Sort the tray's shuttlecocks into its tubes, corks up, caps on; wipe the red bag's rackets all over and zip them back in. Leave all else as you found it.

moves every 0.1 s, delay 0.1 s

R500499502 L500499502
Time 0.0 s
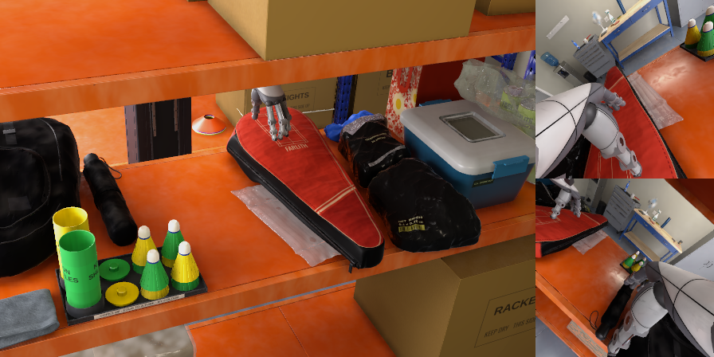C534 R399699659500600500555500417104t509490633i525612635m507613635r489613631e309685695 L509723650500600500445500583104t509510633i525388635m506387635r489387631e551671739

L499500502500500501500
L494502502499499506500e502502502
L486505503497497514500e504503503
L477507504496494523500e507504506
L468507506495490533500e510505509
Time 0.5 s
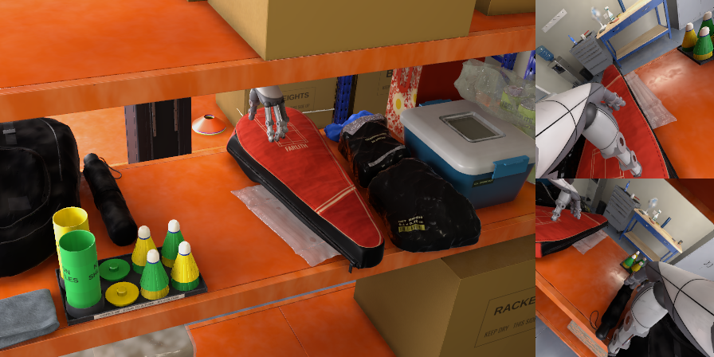C534 R399699659500600500555500417104t509490633i525612635m507613635r489613631e309685695 L506725650490600499443496582104t509510633i525388635m506387635r489387631e552671740

L462502507496486543500e515507515
L461493506498480551500e516509516
L466482504500474558500e517509518
L476472500503468563500e519509522
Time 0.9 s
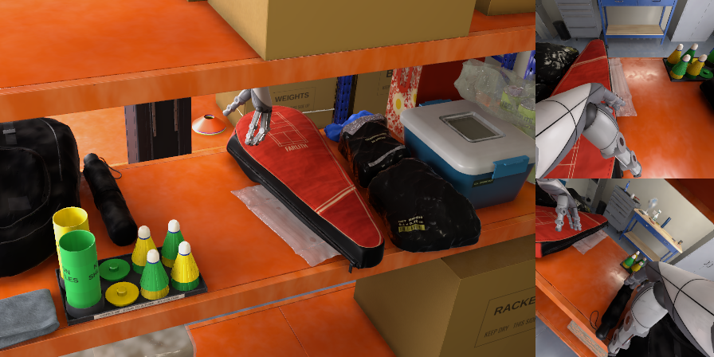C534 R399699659500600500555500417104t509490633i525612635m507613635r489613631e309685695 L488725652439578488439463571104t509510633i525388635m506387635r489387631e558673745

L493464494507463565500e518510522
L512461487510460566500e517511522
L531465484511459564500e516512522
L547473483511460560500e515511522
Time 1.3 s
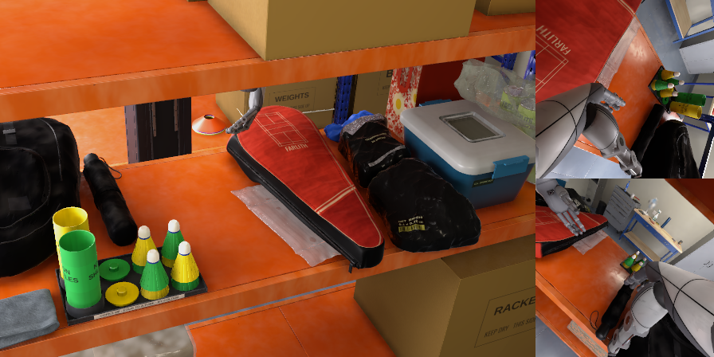C534 R399699660500600500555500417104t509490633i525612635m507613635r489613631e308685695 L483709648413508451471411536104t509510633i525388635m506387635r489387631e566675754

L556483486511463553500e513511520
L558492490509467545500e510509517
L550498495507473536500
L538501498505481525500
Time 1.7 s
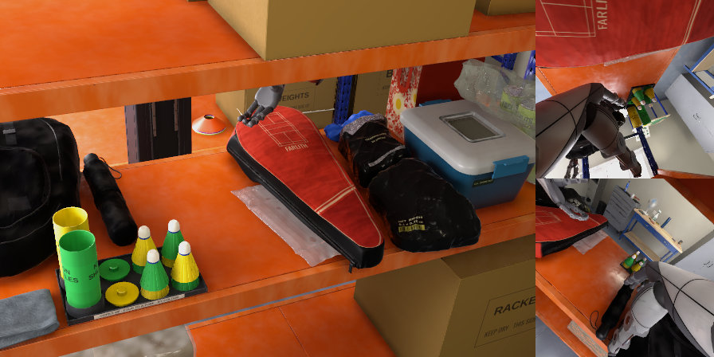C534 R400699660500600500555500417104t509490633i525612635m507613635r489613631e308685695 L506699639462471412530406518104t509510633i525388635m506387635r489387631e571678763

L522502500502489514500
hold
L501499501500499501500
hold
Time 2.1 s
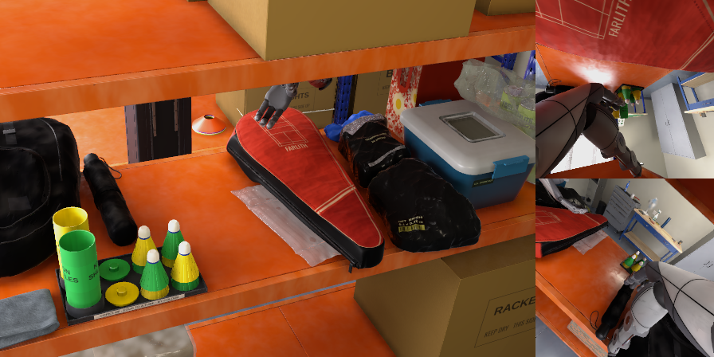C534 R400699659500600500555500417104t509490633i525612635m507613635r489613631e308686695 L518700637486469406549415521104t509510633i525388635m506387635r489387631e573679765

hold
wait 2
L500498503
L500498504
hold
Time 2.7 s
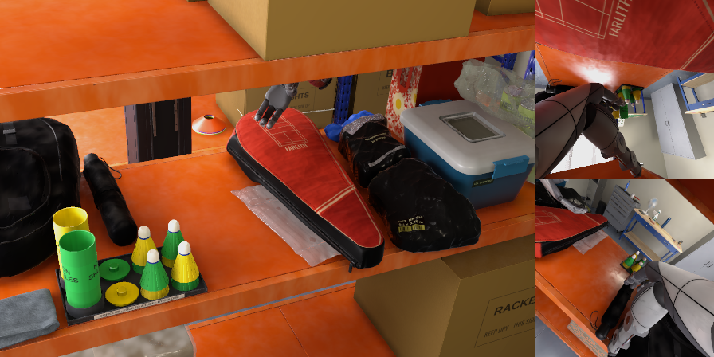C534 R399699659500600500555500417104t509490633i525612635m507613635r489613631e308685695 L517700637486469406549415520104t509510633i525388635m506387635r489387631e573679766

hold
hold
L500497501500499501500
L499491497499497507500
L497481492498493517500
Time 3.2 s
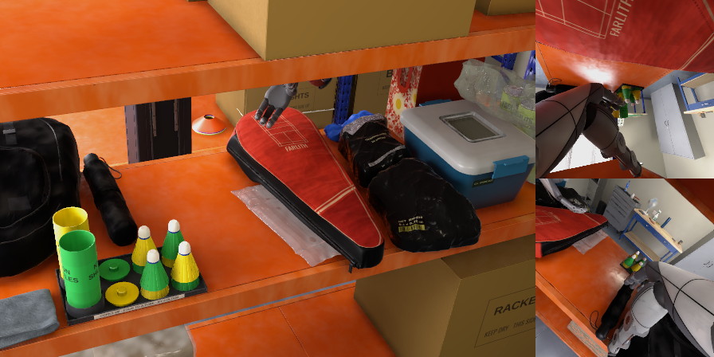C534 R400699659500600500555500417104t509490633i525612635m507613635r489613631e308685695 L517699637488469406550416521104t509510633i525388635m506387635r489387631e573678766

L497472486498488529500e494512486
L499464483498484542500e492514483
L503464482500480554500e490519479
L507469483502478564500e487522476
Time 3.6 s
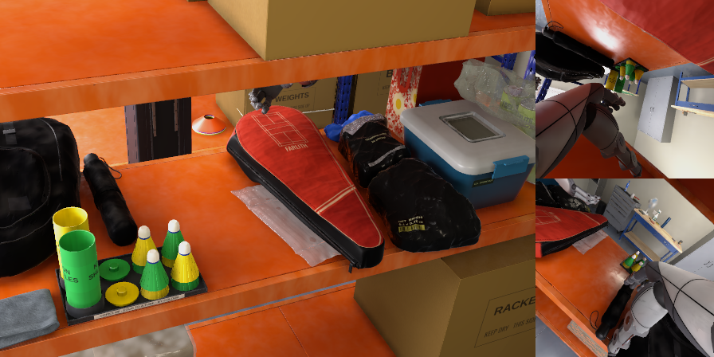C534 R399699659500600500555500417104t509490633i525612635m507613635r489613631e308686695 L518687630521471406579448533104t509510633i525388635m506387635r489387631e571681761

Re500498500 L508480486504476571500e483524473
L507498491507473575500e480526471
L505516498512472574500e480525474
L501536506518472568500e481524478
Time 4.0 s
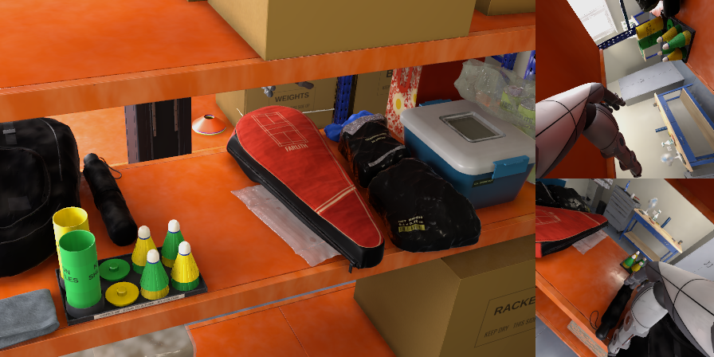C534 R399699659500600500555500417104t509490633i525612635m507613635r489613631e308685695 L522684625556528422573528563104t509510633i525388635m506387635r489387631e564689751

L494547515522472560500e482521481
L484550523525473553500e483517483
L475546528526476544500
L473539531525480535500
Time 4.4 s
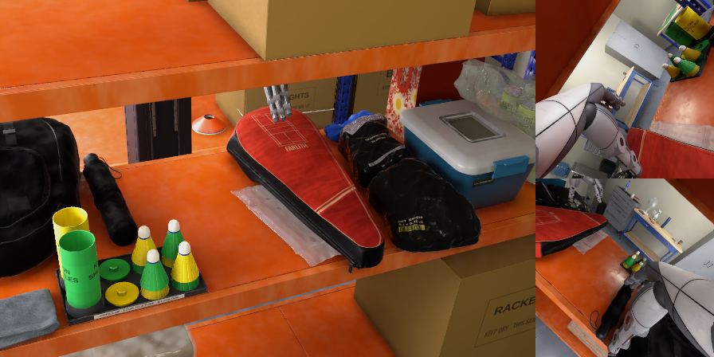C534 R400699659500600500555500417104t509490633i525612635m507613635r489613631e309685695 L517706633528589463510535593104t509510633i525388635m506387635r489387631e557698744

L478533530523485525500
L486525526519490516500
L492516519514494509500
L496507511
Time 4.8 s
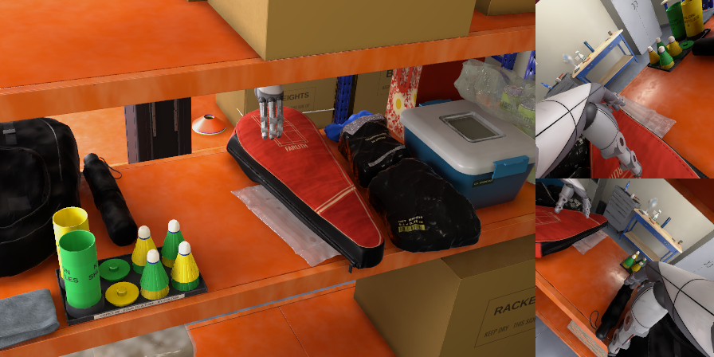C534 R399699659500600500555500417104t509490633i525612635m507613635r489613631e309685695 L508720645501600496484504599104t509510633i525388635m506387635r489387631e552703740

L499501504502499501500
hold
hold
hold
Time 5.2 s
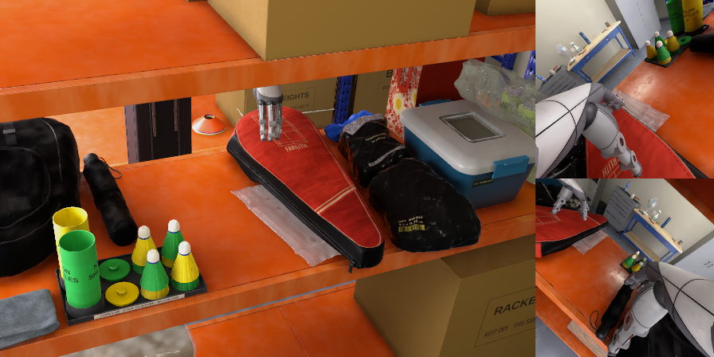C534 R399699659500600500555500417104t509490633i525612635m507613635r489613631e309685695 L508721647500600500483500599104t509510633i525388635m506387635r489387631e552703740

R501499501
R503499501500501499500
R507500500501503496500
R512501499502506493500
R517502498504508490500
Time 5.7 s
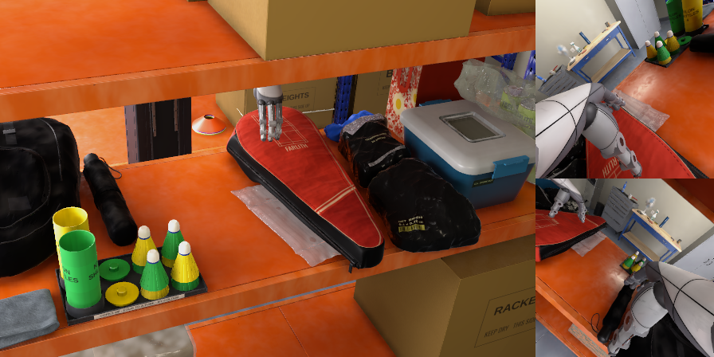C534 R402699659504600501553499415104t509490633i525612635m507613635r489613631e309685695 L508721647500600500483500599104t509510633i525388635m506387635r489387631e552703740

R522503497505510487500
R526503496506512484500
R528503496508514482500
R531504495510515479500
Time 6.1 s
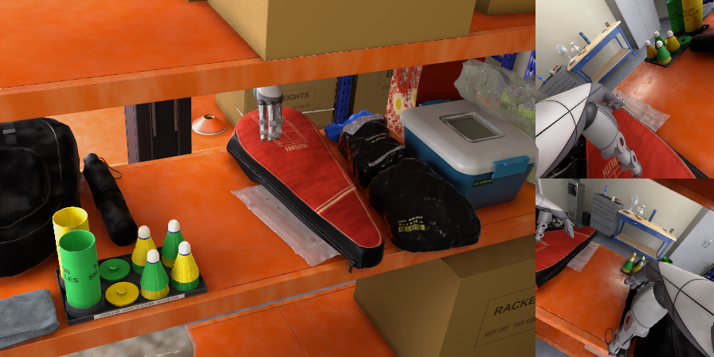C534 R412701657524597507538497408104t509490633i525612635m507613635r489613631e310683694 L508721647500600500483500599104t509510633i525388635m506387635r489387631e552703740

R533504495512516477500
R534503496515518474500 L500499502
R533502496517519473500e504494496
R532502496520519471500e504492497
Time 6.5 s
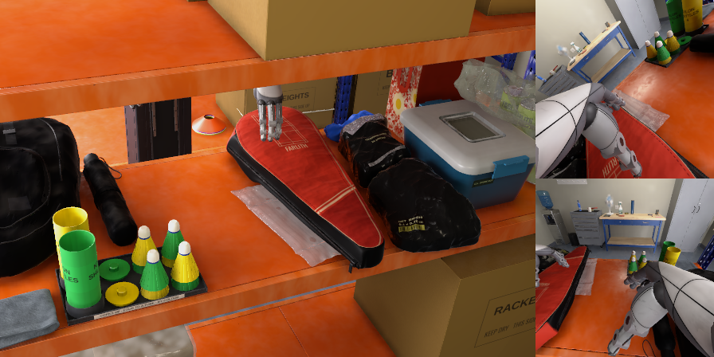C534 R427702654558581513515506401104t509490633i525612635m507613635r489613631e311680692 L508721647500600500483500599104t509510633i525388635m506387635r489387631e552703740

R529501497522518471500e504492497
R526501497525518470500e504492497
R522501497528518470500e504492497
R517502498530517470500e504491498
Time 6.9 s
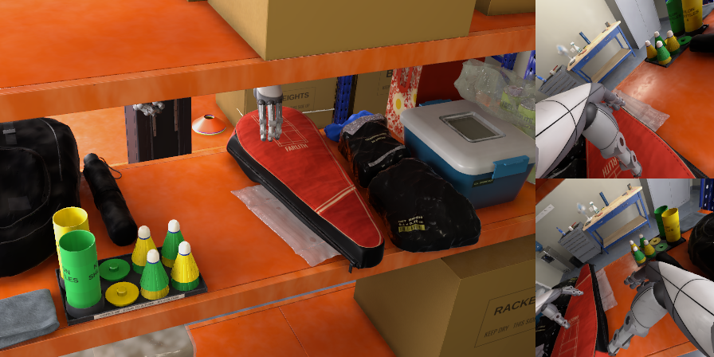C534 R441702651589544514497536407104t509490633i525612635m507613635r489613631e313676690 L508721647500600500483500599104t509510633i525388635m506387635r489387631e552703740

R512502499531515470500e504492499
R507502499532514471500e502492500
R503503499534512473500e503494499
R500504500534510474500e502493499
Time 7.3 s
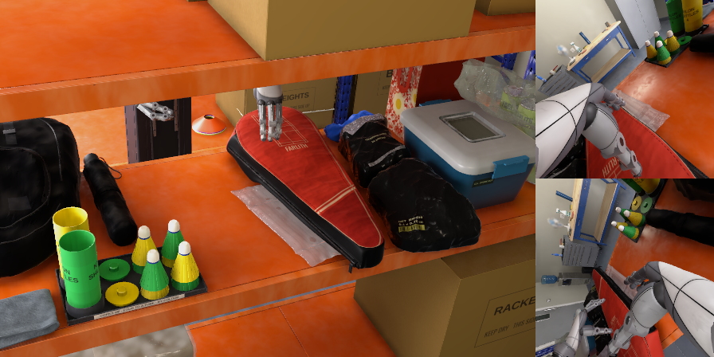C534 R446701649600497502504573432104t509490633i525612635m507613635r489613631e314672690 L508721647500600500483500599104t509510633i525388635m506387635r489387631e552703740

R497504500534509476500e503494499
R494504502533508478500e500495501
R492505503532506479500e500497501
R492505504530505481500e500499500
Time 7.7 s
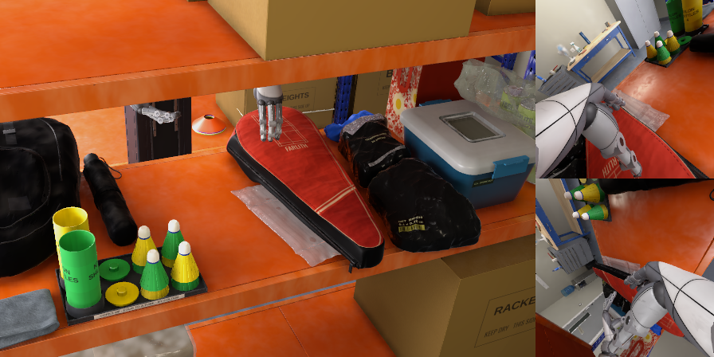C534 R444702647591465480529591470104t509490633i525612635m507613635r489613631e315668691 L508721647500600500483500599104t509510633i525388635m506387635r489387631e552703740

R492505505528503483500e500499500
R492505505525502485500e500498500
R492504505521501487500
R493502504518501489500
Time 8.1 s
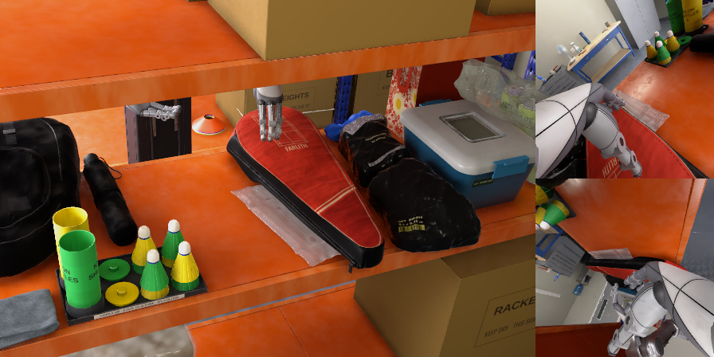C534 R440703647579454460552585504104t509490633i525612635m507613635r489613631e315665692 L508721647500600500483500599104t509510633i525388635m506387635r489387631e552703740

R494502504515500491500
R495502504511500494500
R497501503507500496500
R499499502503500498500
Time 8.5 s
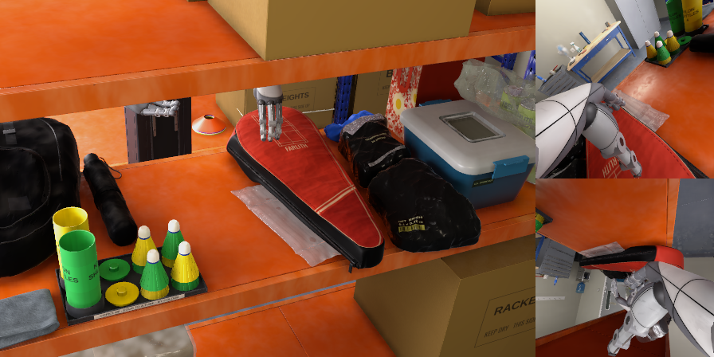C534 R437705648573453450562576519104t509490633i525612635m507613635r489613631e315664692 L508721647500600500483500599104t509510633i525388635m506387635r489387631e552703740

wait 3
R500499502500500500500
R500498502
R501496500501501498500
R502491497504502495500
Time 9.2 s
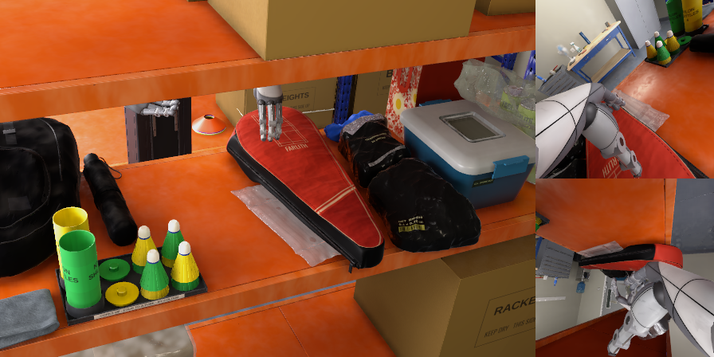C534 R437705648572453449563575521104t509490633i525612635m507613635r489613631e315664692 L508721647500600500483500599104t509510633i525388635m506387635r489387631e552703740

R503486492507503492500
R503480487510505489500e502508495
R503475482512506486500
R503469477515507482500
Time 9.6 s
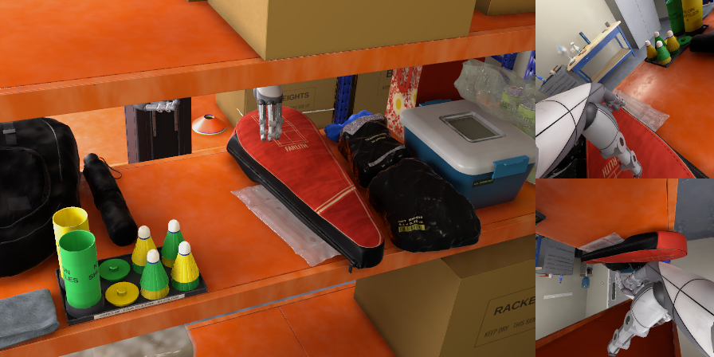C534 R437699644564451442572565524104t509490633i525612635m507613635r489613631e315666691 L508721647500600500483500599104t509510633i525388635m506387635r489387631e552703740

R500466472518508478500e502516491
R497464466521510475500e505516489
R495463460523511473500e506517487
R492465456524511470500e508518485
